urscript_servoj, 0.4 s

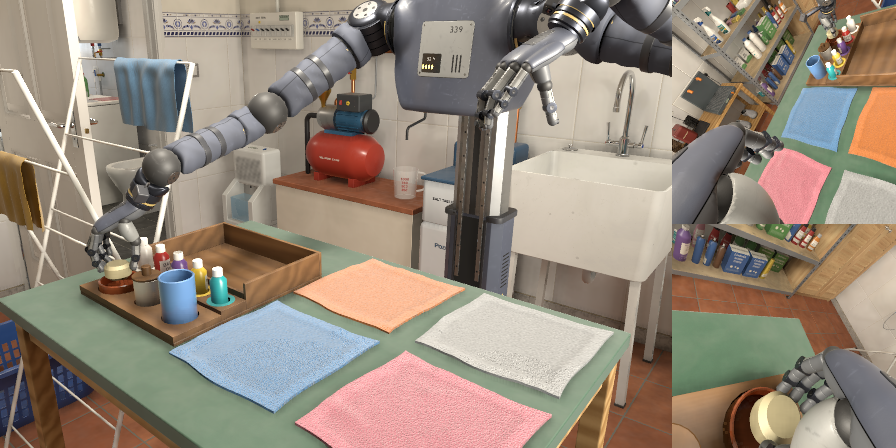R joints 50 24 -42 40 13 -58 64, 701 -394 67, 0 0 -100, 70 -72 0, 46, tips 15 17 124, 21 78 125, 4 78 125, -13 72 122, -28 74 109. L joints 4 78 15 136 92 -76 5, 380 281 382, 0 0 -100, -77 64 0, 96, tips 15 12 123, 21 -106 124, 4 -106 125, -13 -107 122, -28 -104 102. Torso joints 871. Base. Camera 1237 634 507, -73 -61 -32, -64 77 -1
servoj([0.8764, 0.4130, -0.7409, 0.7049, 0.2264, -1.0204, 1.1148]) # right
rq_move(133) # right
set_thumb([0.015, 0.017, 0.124]) # right
set_index([0.021, 0.078, 0.125]) # right
set_middle([0.004, 0.078, 0.125]) # right
set_ring([-0.013, 0.072, 0.122]) # right
set_little([-0.028, 0.074, 0.109]) # right
servoj([0.0760, 1.3544, 0.2633, 2.3670, 1.6000, -1.3197, 0.0895]) # left
rq_move(0) # left
set_thumb([0.015, 0.012, 0.123]) # left
set_index([0.021, -0.106, 0.124]) # left
set_middle([0.004, -0.106, 0.125]) # left
set_ring([-0.013, -0.107, 0.122]) # left
set_little([-0.028, -0.104, 0.102]) # left
set_torso([0.871])
set_base([0.000, 0.000, 0.0000])

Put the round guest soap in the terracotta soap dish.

servoj([0.8752, 0.3889, -0.7435, 0.6414, 0.2134, -0.9700, 1.1218]) # right
rq_move(173) # right
set_thumb([0.015, 0.030, 0.122]) # right
set_index([0.021, 0.070, 0.124]) # right
set_middle([0.004, 0.072, 0.124]) # right
servoj([0.0750, 1.3532, 0.2650, 2.3670, 1.5998, -1.3209, 0.0890]) # left
set_base([0.000, 0.000, 0.0002])
